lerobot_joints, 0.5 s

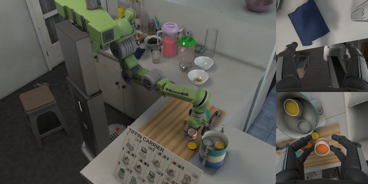R joints 85 24 71 14 125 141 -136, 124 -728 199, 0 1 -100, -100 7 1, 52, tips 19 -34 147, 18 34 146, -18 29 149, -18 -29 149. L joints 10 -25 88 54 71 -160 151, 459 263 151, 0 0 -100, 0 -100 0, 126, tips 18 74 147, 18 -74 147, -18 -74 147, -18 74 147. Torso joints 704. Base. Camera -592 -1260 1253, 44 61 -66, 79 -61 -5
{"right_j1.pos": 85.2, "right_j2.pos": 23.9, "right_j3.pos": 71.0, "right_j4.pos": 14.0, "right_j5.pos": 125.4, "right_j6.pos": 140.7, "right_j7.pos": -136.0, "right_grip.pos": 41, "right_thumb_x.pos": 18.5, "right_thumb_y.pos": -34.2, "right_thumb_z.pos": 146.5, "right_index_x.pos": 18.4, "right_index_y.pos": 33.8, "right_index_z.pos": 146.4, "right_middle_x.pos": -18.4, "right_middle_y.pos": 29.2, "right_middle_z.pos": 148.9, "right_ring_x.pos": -18.4, "right_ring_y.pos": -29.2, "right_ring_z.pos": 149.0, "left_j1.pos": 9.9, "left_j2.pos": -24.8, "left_j3.pos": 88.5, "left_j4.pos": 53.5, "left_j5.pos": 70.8, "left_j6.pos": -160.2, "left_j7.pos": 150.8, "left_grip.pos": 100, "left_thumb_x.pos": 18.4, "left_thumb_y.pos": 74.0, "left_thumb_z.pos": 146.6, "left_index_x.pos": 18.4, "left_index_y.pos": -74.1, "left_index_z.pos": 146.5, "left_middle_x.pos": -18.4, "left_middle_y.pos": -74.1, "left_middle_z.pos": 146.5, "left_ring_x.pos": -18.4, "left_ring_y.pos": 74.1, "left_ring_z.pos": 146.5, "t1.pos": 704.3, "forward.pos": 0.0, "left.pos": 0.0, "turn_left.pos": 0.0}

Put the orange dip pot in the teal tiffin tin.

{"right_j1.pos": 78.8, "right_j2.pos": 48.0, "right_j3.pos": 42.4, "right_j4.pos": 14.8, "right_j5.pos": 131.4, "right_j6.pos": 132.9, "right_j7.pos": -138.4, "right_grip.pos": 42, "right_thumb_x.pos": 18.5, "right_thumb_y.pos": -34.4, "right_thumb_z.pos": 146.5, "right_index_x.pos": 18.4, "right_index_y.pos": 34.3, "right_index_z.pos": 147.1, "right_middle_x.pos": -18.4, "right_middle_y.pos": 25.9, "right_middle_z.pos": 148.9, "right_ring_x.pos": -18.4, "right_ring_y.pos": -24.9, "right_ring_z.pos": 148.4, "left_j1.pos": 10.1, "left_j2.pos": -25.4, "left_j3.pos": 90.2, "left_j4.pos": 52.2, "left_j5.pos": 70.3, "left_j6.pos": -159.7, "left_j7.pos": 150.2, "left_grip.pos": 100, "left_thumb_x.pos": 18.4, "left_thumb_y.pos": 74.0, "left_thumb_z.pos": 146.6, "left_index_x.pos": 18.4, "left_index_y.pos": -74.1, "left_index_z.pos": 146.5, "left_middle_x.pos": -18.4, "left_middle_y.pos": -74.1, "left_middle_z.pos": 146.5, "left_ring_x.pos": -18.4, "left_ring_y.pos": 74.1, "left_ring_z.pos": 146.5, "t1.pos": 700.9, "forward.pos": 0.2, "left.pos": 0.1, "turn_left.pos": 0.0}
